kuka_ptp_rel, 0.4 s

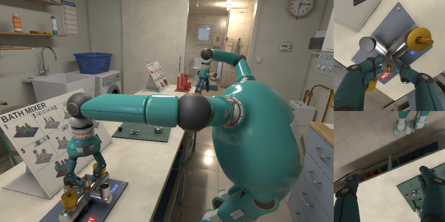R joints 138 93 -81 130 123 -96 -20, 345 -239 201, 0 -1 -100, 4 100 -1, 126, tips 0 -75 146, 12 74 147, -12 74 147. L joints 112 126 -97 88 -75 85 -135, 325 658 90, 0 2 -100, -48 -88 -2, 22, tips 0 20 145, 12 -19 146, -12 -18 146. Torso joints 401. Base. Camera -151 974 501, 50 -80 -33, -84 -54 5

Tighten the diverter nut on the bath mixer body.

L: PTP_REL {A1 -0.03, A2 -0.10, A3 0.02, A4 -0.04, A5 0.04, A6 -0.03, A7 -0.54}
L: GRIP(23.6)
L: SET_thumb({thumb_x 0.0, thumb_y 24.5, thumb_z 9.6})
L: SET_index({index_x 0.0, index_y -17.7, index_z 5.8})
L: SET_middle({middle_x 0.0, middle_y -18.2, middle_z 6.7})
